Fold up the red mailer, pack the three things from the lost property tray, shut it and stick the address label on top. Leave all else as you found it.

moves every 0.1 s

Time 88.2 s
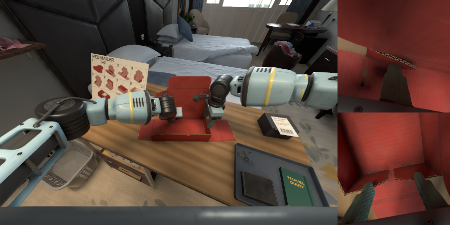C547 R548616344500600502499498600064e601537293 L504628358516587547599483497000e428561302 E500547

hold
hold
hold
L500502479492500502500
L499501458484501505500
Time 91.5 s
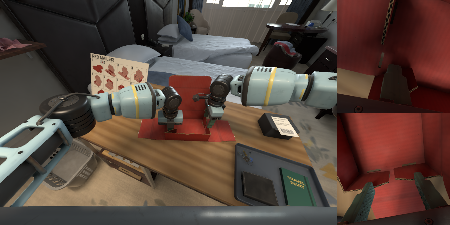C547 R548616343500600502499498600064e601537293 L500628335500600496600500501000e433559302 E500547

L515502485498500500500e508502500
L510502487e504501500
L505501493499500500500
hold
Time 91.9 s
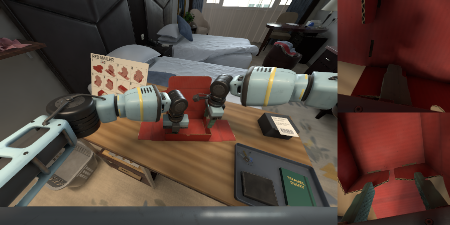C547 R548616343500600502498498600064e601537293 L505628329500600494600500501000e436559302 E500547

hold
L499497501
L498480504501501500500
L495462508504501500500
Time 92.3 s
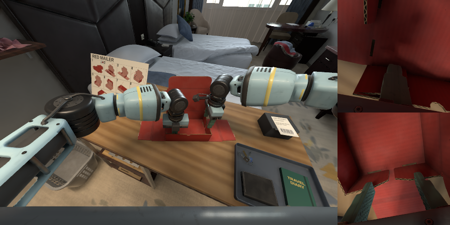C547 R548616343500600502498498600064e601537293 L505625329500600495600500500000e435557302 E500547

L489462511505500500500
R502513499498500499500 L482473511503500500500
L472485511e474488499
L463494512e469492497
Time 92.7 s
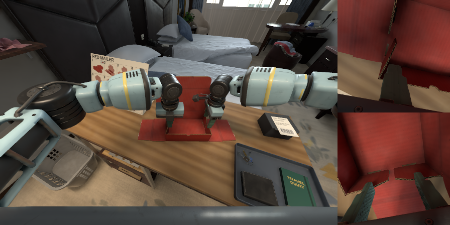C547 R548616343500600502498498600064e601537293 L499612333500600500600500500000e426550303 E500547

L455499513500500500500e463497494
L451501513e461499492
L450506512e462501490
L452511512e466504489
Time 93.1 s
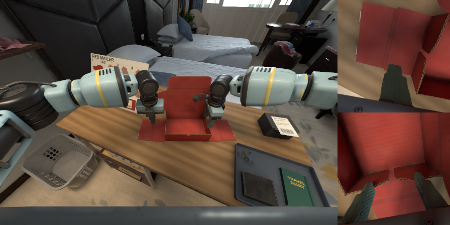C547 R548616343500600502498498600064e601537293 L475612338500600501600500500000e409549299 E500547

L456519511e470508488
L461528508e476512489
L468532506e481514490
L475532504500499500500e487514492
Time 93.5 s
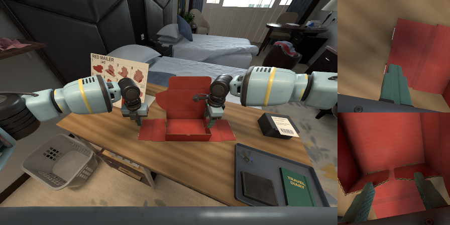C547 R548616343500600502498498600064e601537293 L458622341500600500600500500000e398554294 E500547

L485531503e494514495
L493529503e500513498
L499523502
L501513502
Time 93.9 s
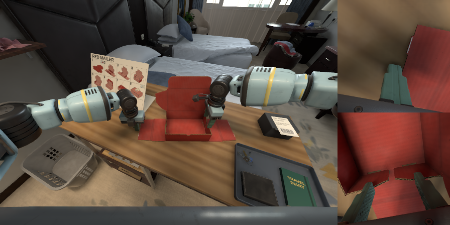C547 R548616343500600502498498600064e601537293 L453634342500600500600500501000e397559293 E500547

L501506501
hold
hold
L505505501
L508503501
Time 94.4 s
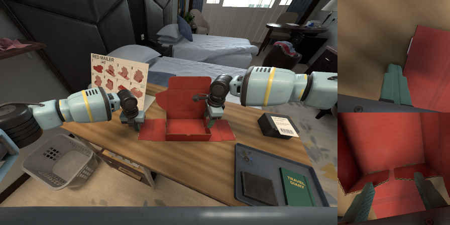C547 R548616344500600502498498600064e601537293 L453635342499600501600501501000e398559293 E500547

L509503501
L505502501
L505499501500500497500
L505495501500500495500
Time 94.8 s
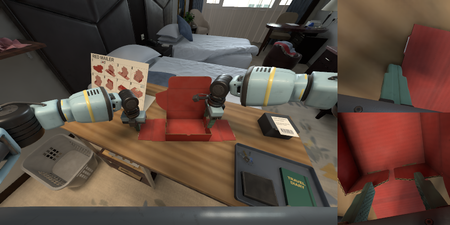C547 R548616343500600502499498600064e601537293 L454634342500600501600500501000e398560293 E500547

L505490501500500491500
L506488501500500488500
L508487501500500486500
L510485501500500484500
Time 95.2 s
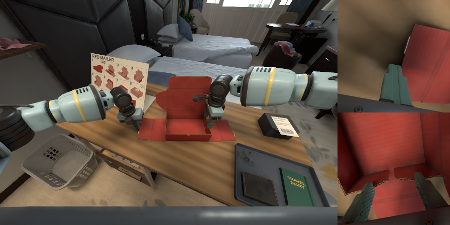C547 R548616343500600502499498600064e601537293 L455630342515599501599485502000e392560290 E500547

L512483501500500482500
L514483501500501481500
L517484501500501482500e490503492
L519485501500500485500
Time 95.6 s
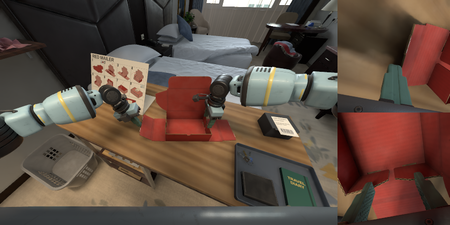C547 R548616343500600502499498600064e601537293 L460622342540592501592460501000e386561285 E500547

L522487501500500489500
L524491501500500491500
L523499501499500487500
L520507501499500481500
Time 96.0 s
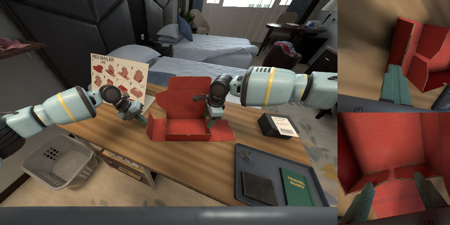C547 R548616344500600502499498600064e601537293 L468618342555584501584445501000e387564285 E500547

L519510502500500482500
L520506502501500486500
L514504502500500493500
L506505501
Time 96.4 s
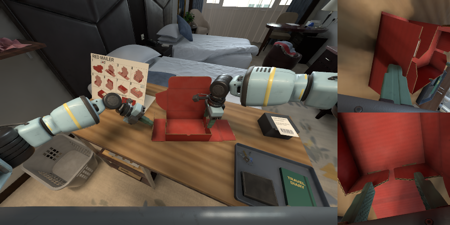C547 R548616343500600502499498600064e601537293 L475621342570571501571430500000e388572283 E500547

L501508501500500499500
L498512501
L494514502
L490513502
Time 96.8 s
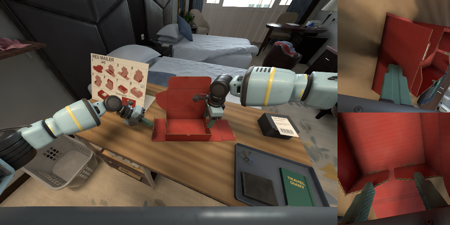C547 R548616343500600502499498600064e601537293 L474625342571570501570429500000e388574282 E500547

L489513501e496501496
L490514501
L493513502
L497510502
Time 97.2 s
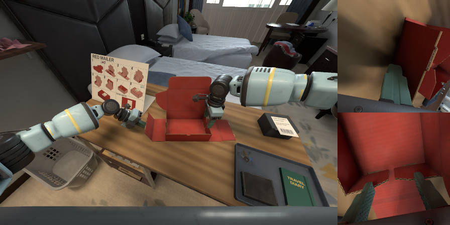C547 R548616344500600502499498600064e601537293 L470630342571570501570429500000e387576280 E500547

L504498502
L509488501500500500513
L509487501
L508491501500500500538
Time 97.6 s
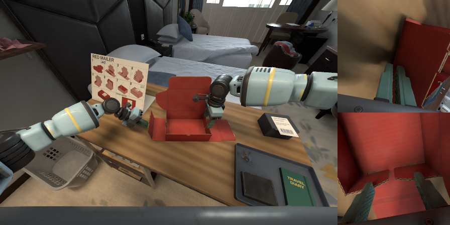C547 R548616344500600502499498600064e601537293 L472627342571571501571429500012e387575281 E500547

L509494501500500496500
R502513499 L511495501499500493529
L515496501499500492500
L520493502500500493500
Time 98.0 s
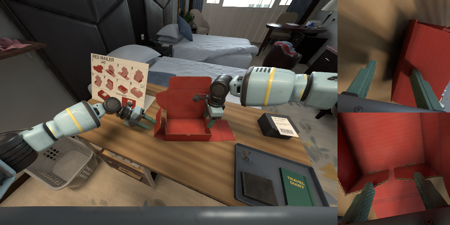C547 R548616344500600502499498600064e601537293 L475625342575566501566425501055e388577281 E500547

L522493501500500498500
L523492501500500503493e510491512
L525493501500500506500e512487515
L525493501500500507500e515487516
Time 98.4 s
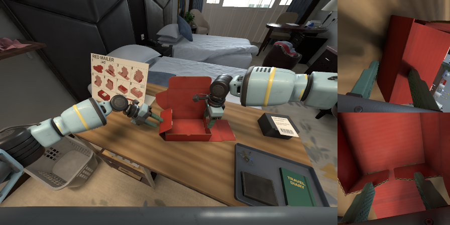C547 R548616343500600502499498600064e601537293 L486620342575566502566425500048e393574286 E500547

L525493501499500507500e517487515
L524494501499500509506
L517499501500500518500
L511504501500500527508
